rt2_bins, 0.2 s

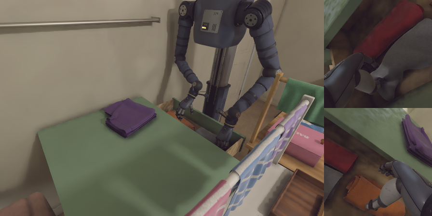R 264 22 777, -7 3 -100, 99 -7 -7, 91, tips 15 -6 124, 21 100 125, 4 100 125, -13 100 122, -27 100 104. L 219 299 697, -30 6 -95, -96 0 30, 18, tips 16 -34 123, 21 -66 125, 4 -67 125, -13 -65 122, -28 -66 110. Base. Camera 1039 646 1441, -56 -64 -53, -76 65 3

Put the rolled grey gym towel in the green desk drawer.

0 128 128 128 128 128 128 14 128 128 128 128 128 128 128 128 128 128 128 128 128 128 128 129 129 134 129 126 128 250 127 127 128 128 129 128 128 129 128 128 129 127 128 128 128 128 128 128
